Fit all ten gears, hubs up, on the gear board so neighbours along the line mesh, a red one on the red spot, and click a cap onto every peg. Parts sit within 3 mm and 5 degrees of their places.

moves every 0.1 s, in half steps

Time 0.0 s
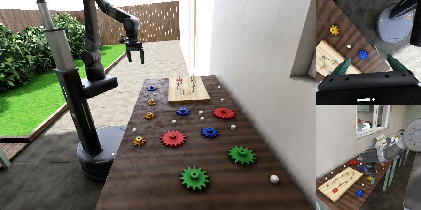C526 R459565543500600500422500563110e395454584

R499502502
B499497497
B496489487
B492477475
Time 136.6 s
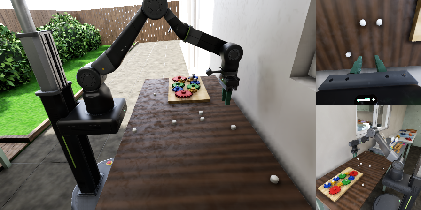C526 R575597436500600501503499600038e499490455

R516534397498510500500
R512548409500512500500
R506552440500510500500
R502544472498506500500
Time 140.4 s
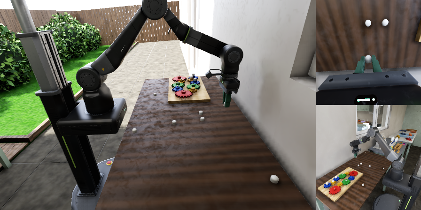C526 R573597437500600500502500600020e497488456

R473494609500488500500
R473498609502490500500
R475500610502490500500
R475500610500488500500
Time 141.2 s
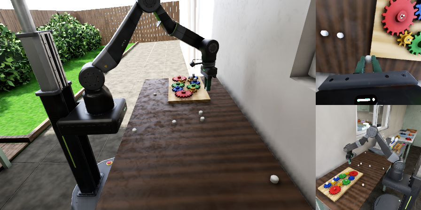C526 R563596482500600500487500599020e489482480

R473500609500488500500
R473502609502488500500
R473500607502490500500
R475502608502490500500
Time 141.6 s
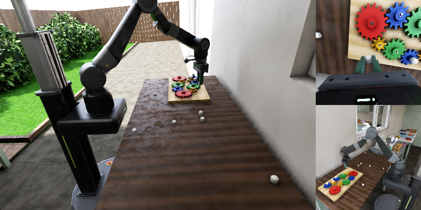C526 R557596509500600500478500598020e485483492

R475504608500490500500
R474510601500490500500
R482520574502492500500
R489528539502494500500
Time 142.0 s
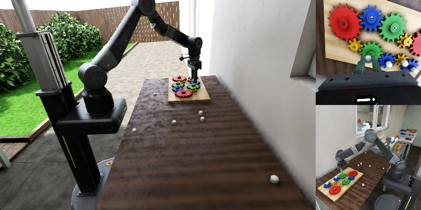C526 R552598530500600500471500596020e482486503

R496520514
hold
hold
hold
R498502498
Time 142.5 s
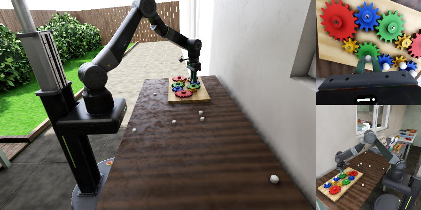C526 R552601532500600500470500595020e483488505

hold
R499502496
hold
R499502496
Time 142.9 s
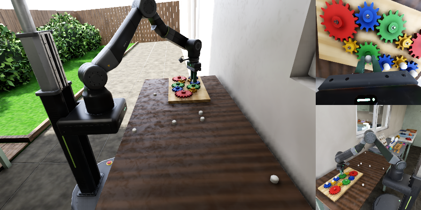C526 R552601531500600500470500595020e483488504

hold
hold
R498508498
R498516498
R498522500
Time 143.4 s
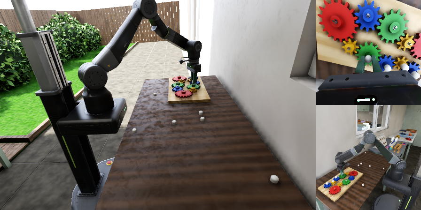C526 R552604531500600500470500595020e484489505

R498520500
R496520499
R498520498
hold
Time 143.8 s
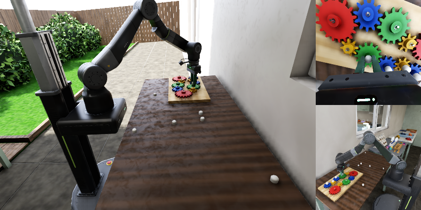C526 R552605531500600500470500595020e485490506

hold
R496508497
R496498497
R496496497
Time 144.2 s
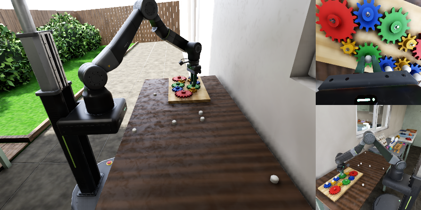C526 R552605531500600500470500595020e485490505

hold
hold
R496496497500500500518
hold
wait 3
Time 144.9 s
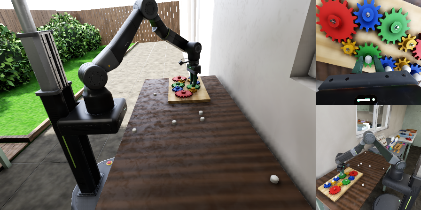C526 R552605531500600500470500595038e484489505

hold
hold
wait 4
R500498500
hold
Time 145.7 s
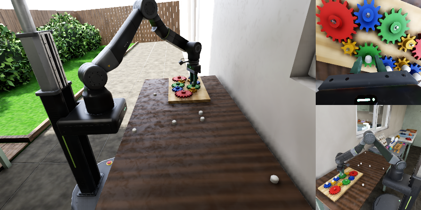C526 R552604531500600500470500595038e484490505

hold
hold
R499480496
R500460484500502500500
R508456445502508498500
